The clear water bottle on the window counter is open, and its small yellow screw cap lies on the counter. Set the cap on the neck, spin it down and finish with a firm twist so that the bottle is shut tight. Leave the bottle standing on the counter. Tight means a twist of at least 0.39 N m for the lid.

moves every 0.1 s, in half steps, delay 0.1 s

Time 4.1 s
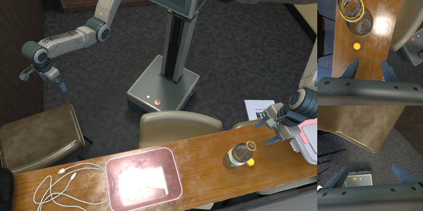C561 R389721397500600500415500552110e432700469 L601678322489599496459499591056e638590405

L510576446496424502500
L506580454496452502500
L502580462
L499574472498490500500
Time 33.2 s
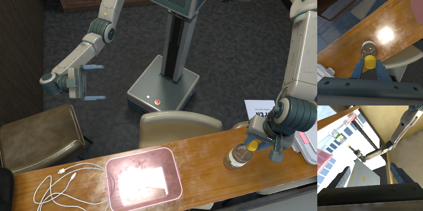C561 R457666367596473489493445583100e442688455 L581660308499600500409499542031e602578393

hold
R500498502
hold
hold
hold
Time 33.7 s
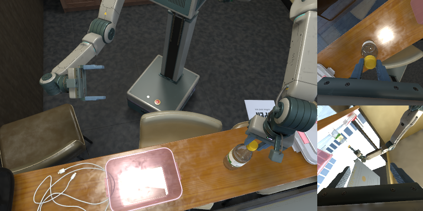C561 R457666366596473489493445583100e442688455 L581660308499600500409499542031e602578393

L498500504500500498524
L498498504
L498496504
L500492504500500498500
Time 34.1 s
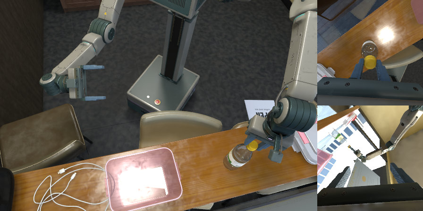C561 R457666366596473489493445583100e442687455 L581660308499600500409499542031e601577393

L500478504
R500496504 L500458504
L498434506
L498414506
